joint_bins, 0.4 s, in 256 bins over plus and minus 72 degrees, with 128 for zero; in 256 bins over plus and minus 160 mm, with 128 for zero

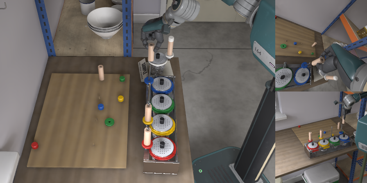R joints 118 61 -111 138 71 -105 122, 410 -233 265, 0 -1 -100, 63 -78 1, 8, tips 15 31 124, 16 62 125, 6 45 63, -10 42 56, -22 42 51. Torso joints 774. Base. Camera 829 629 1047, -27 -63 -73, -92 38 1

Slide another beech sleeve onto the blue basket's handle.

128 128 128 129 128 128 129 0 128 128 128 128 128 128 128 128 128 128 128 128 128 128 128 128 128 128 128
